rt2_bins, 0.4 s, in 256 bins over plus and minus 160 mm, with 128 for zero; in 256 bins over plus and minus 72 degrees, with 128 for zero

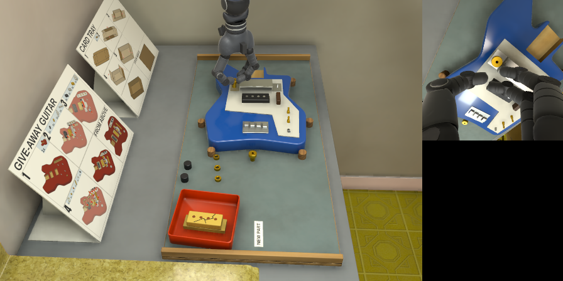R 866 -353 98, 0 0 -100, -65 -76 0, 10, tips 0 -20 160, 15 22 162, -15 2 156. Base. Camera 490 762 911, 29 -68 -67, -93 -35 -5

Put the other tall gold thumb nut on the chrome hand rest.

0 97 187 128 127 128 111 210 128 126 127 128 125 127 128 134 130 128 128 128
